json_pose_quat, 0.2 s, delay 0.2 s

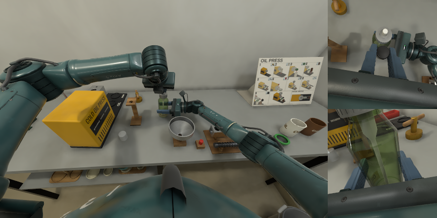R 587 53 60, 12 98 -16, 99 -12 0, 57. L 529 39 222, 61 -3 -79, -4 -100 0, 22. Base. Head 3 43. Camera 111 4 489, 73 4 -68, 6 -100 0
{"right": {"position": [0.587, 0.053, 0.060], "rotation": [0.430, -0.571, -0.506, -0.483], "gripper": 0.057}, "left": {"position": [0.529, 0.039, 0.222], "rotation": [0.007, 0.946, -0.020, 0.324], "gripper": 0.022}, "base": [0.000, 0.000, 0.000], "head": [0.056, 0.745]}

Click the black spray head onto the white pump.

{"right": {"position": [0.586, 0.052, 0.051], "rotation": [0.426, -0.573, -0.509, -0.480], "gripper": 0.047}, "left": {"position": [0.533, 0.037, 0.224], "rotation": [0.005, 0.945, -0.013, 0.326], "gripper": 0.000}}
